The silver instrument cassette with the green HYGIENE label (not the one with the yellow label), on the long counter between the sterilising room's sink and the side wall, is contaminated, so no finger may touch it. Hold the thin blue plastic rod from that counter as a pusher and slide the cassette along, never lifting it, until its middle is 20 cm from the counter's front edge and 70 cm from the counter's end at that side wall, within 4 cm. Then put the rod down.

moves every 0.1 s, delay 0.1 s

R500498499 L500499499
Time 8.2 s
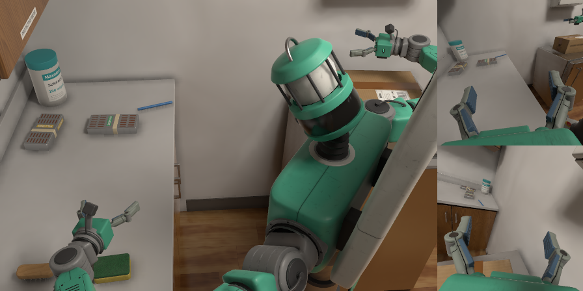C541 R619696617406507534533487593116e695692518 L432710437517517597598486485116e463679313

B501499504
B504498516
B507496531
L500499500 B511495546
B514493558
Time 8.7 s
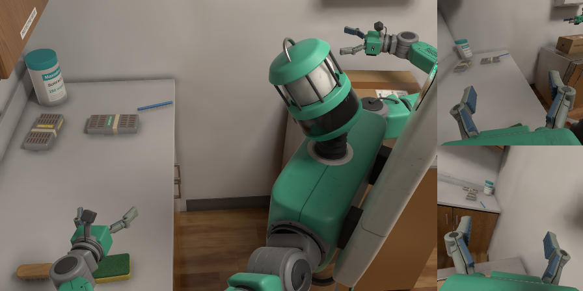C541 R602696623404507526525487596116e686692531 L431710428509517598599486493116e472679307

B516492566
B517491572
B518492575
B518492573
B516493567
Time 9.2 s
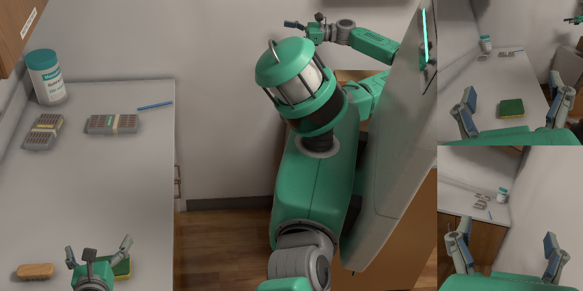C541 R548696634400507501500487599116e652692565 L432710401484517597597486518116e501679294

B514493557
B511495545
B507496530
B503499514
hold
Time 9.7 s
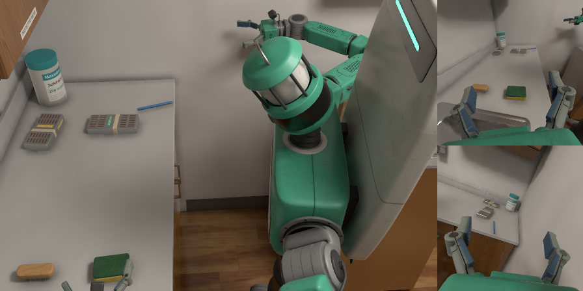C541 R517696633401507487486487598116e630692580 L434710387471517594594486532116e519679290

hold
R501498498
hold
hold
hold
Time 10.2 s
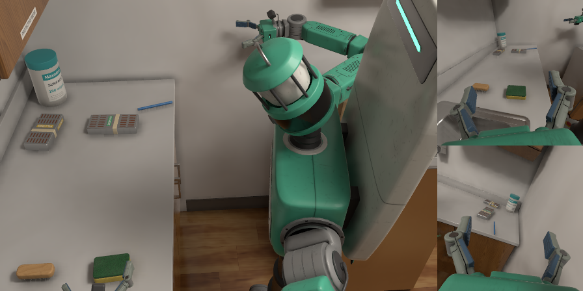C541 R517696633401507487487487598116e630692579 L435710386471517594594486532116e519679290

hold
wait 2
R499500499500499499500
R493504498499498497500e495501506
R485510497499496494500e490503512
R476517495499494491500e483501518
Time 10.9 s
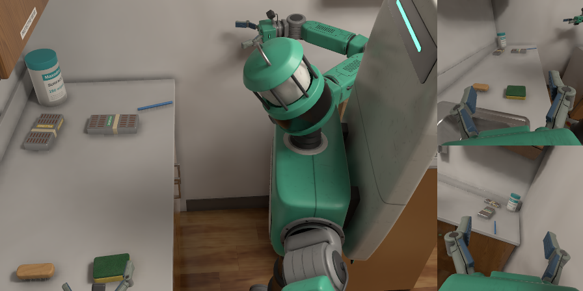C541 R515698632402510485484488598116e628692582 L435710386471517594594486532116e519679290

R468524493498493488500e476500524
R462531491498492485500e470502528
R458534491499491482500e463502531
R454537490500491480500e455500533
R452539489501493478500e452499531
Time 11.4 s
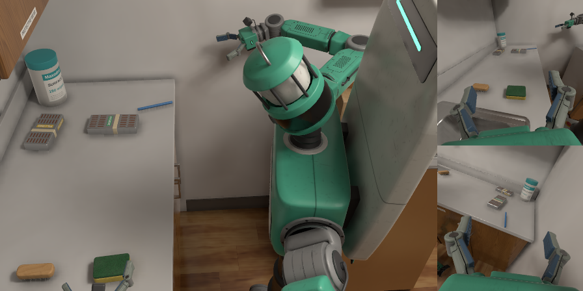C541 R496713629410533471468497595116e611693596 L435710387471517594594486532116e519679290

R452540488503495477500e448500529
R454537488505496478500e447500525
R455534489506498480500e446500522
R458530490507499481500e447500517
R461526491508500484500e450501512
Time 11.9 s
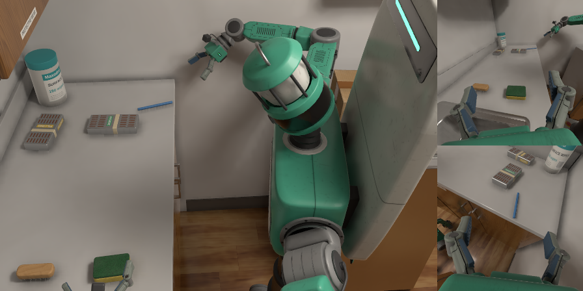C541 R471734623432566467461505592116e583693609 L434710387471517594594486532116e519679290

R466521492509501487500e456501508
R472515494508502490500e463501505
R478510495507502492500
R485506496505502495500
R492502497503501498500
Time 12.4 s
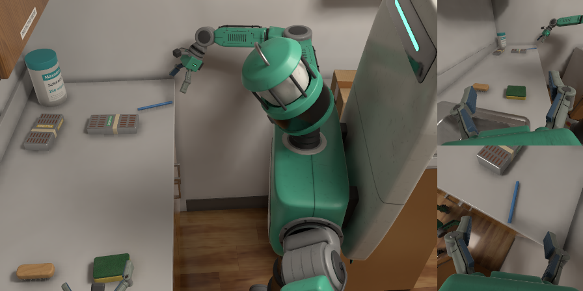C541 R455744620448582478463501593116e565694611 L434710387471517594594486532116e519679290

hold
hold
hold
hold
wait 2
R502497499
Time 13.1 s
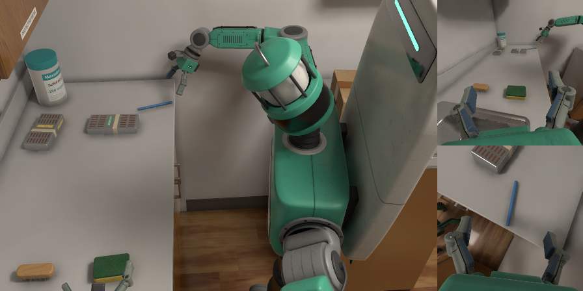C541 R454744620448583479464500593116e565694611 L434710387471517594594486532116e519679290

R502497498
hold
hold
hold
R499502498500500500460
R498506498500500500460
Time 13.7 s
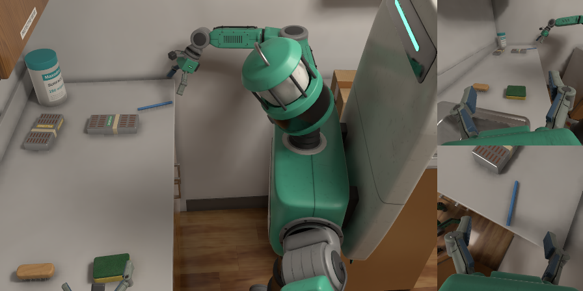C541 R454745620448583479464500593116e565694611 L434710387471517594594486532116e519679290

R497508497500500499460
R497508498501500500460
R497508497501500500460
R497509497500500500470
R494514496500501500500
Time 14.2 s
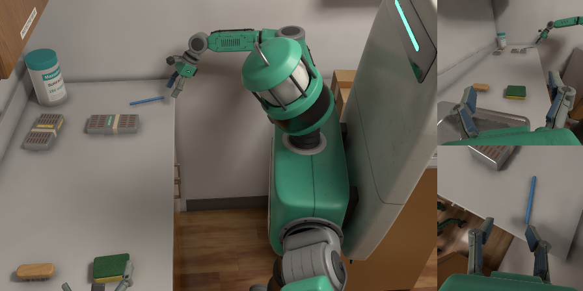C541 R452751619448583480464500593045e562694611 L434710387471517594594486532116e519679290

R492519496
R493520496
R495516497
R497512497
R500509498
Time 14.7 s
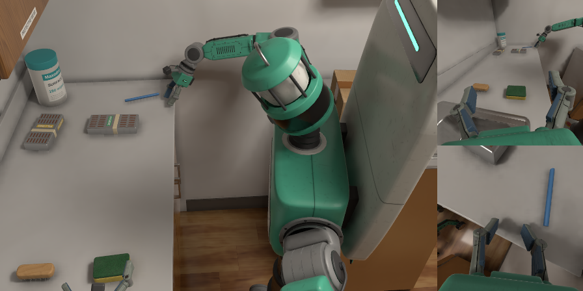C541 R448760617448583480464500593045e558696611 L434710387471517594594486532116e519679290

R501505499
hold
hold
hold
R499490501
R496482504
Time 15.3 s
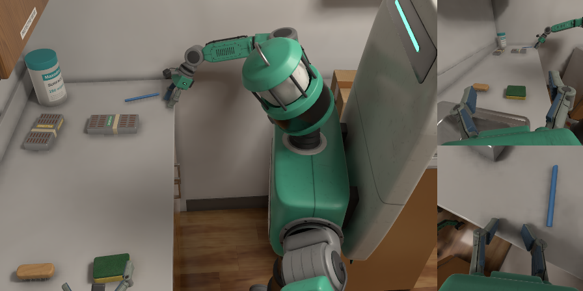C541 R448761617448583480464500593045e557696611 L434710386471517594594486532116e519679290

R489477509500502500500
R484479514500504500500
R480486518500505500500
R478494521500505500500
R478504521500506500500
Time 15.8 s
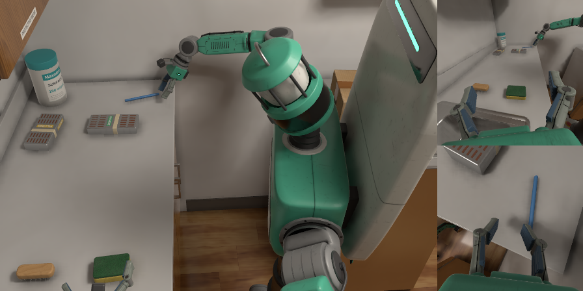C541 R441753624447583483469500595045e549695610 L434710387471517594594486532116e519679290

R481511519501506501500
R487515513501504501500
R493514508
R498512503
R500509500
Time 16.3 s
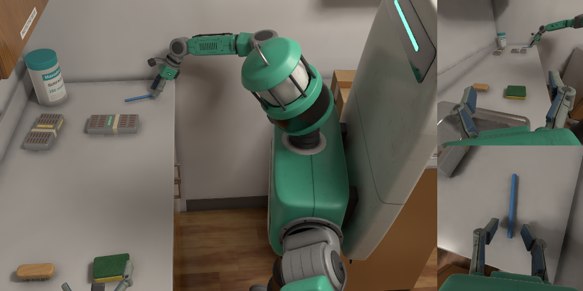C541 R433759632446583486475500597045e540698609 L434710387471517594594486532116e519679290

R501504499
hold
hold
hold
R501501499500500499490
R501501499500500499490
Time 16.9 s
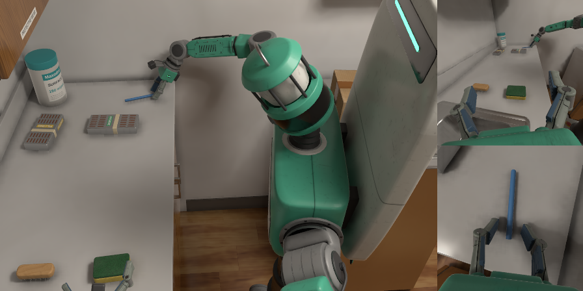C541 R433761632446583486476500597045e539698609 L434710386471517594594486532116e519679290

R501501499500500500490
hold
R501501499500500500463
hold
hold
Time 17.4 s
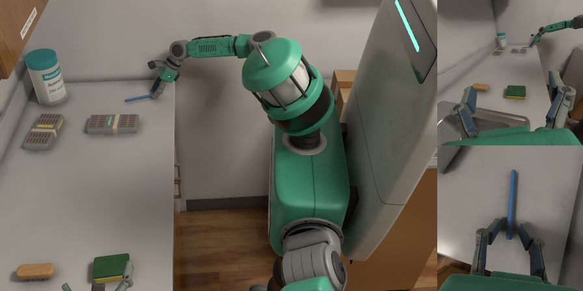C541 R433761632445583487476500597035e539698609 L434710386471517594594486532116e519679290

hold
hold
hold
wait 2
R501489499
R501475498500500499500
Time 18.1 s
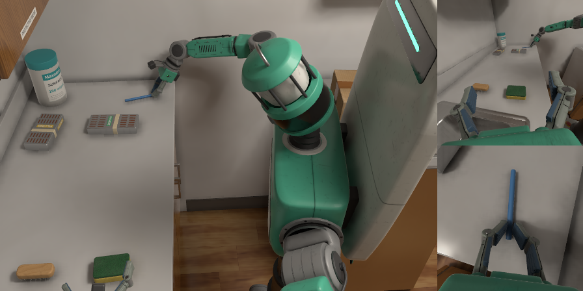C541 R433760632446583487476500597012e540697609 L434710387471517594594486532116e519679290

R499458496500501498500
R498450490501503495500
R494452477501505492500
R490461467502506489500e483487495
R490476470502505491500e480494495
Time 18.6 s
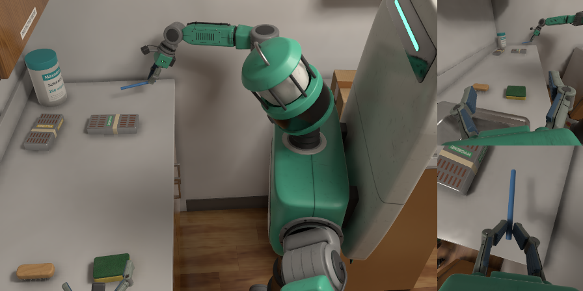C541 R430739624454588491482501598012e538690608 L435710387471517594594486532116e519679290

R493490478501504494500e484498496
R496498484500503496500e489497496
R496498484500502497500e489497497
R496497484500501497500e489497496
R495498482500501497500e488487495
